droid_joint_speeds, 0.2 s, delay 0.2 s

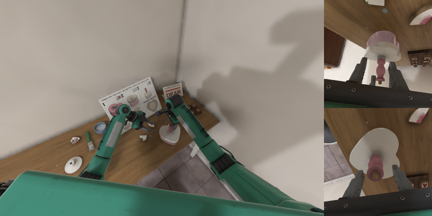R joints 35 1 -41 89 24 -113 103, 565 -3 151, 1 0 -100, 84 54 1, 60. L joints 13 13 -8 99 61 -96 -72, 536 136 138, 2 -72 -70, 100 -3 5, 46. Torso joints 812. Base. Camera 134 11 781, 67 8 -74, 12 -99 0

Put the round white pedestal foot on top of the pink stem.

[0.10, 0.07, -0.10, 0.04, 0.17, -0.01, 0.13, 0.46, -0.31, 0.45, 0.15, 0.46, 0.00, -0.08, -0.15, 0.55, 0.000, 0.000, 0.000, 0.00]
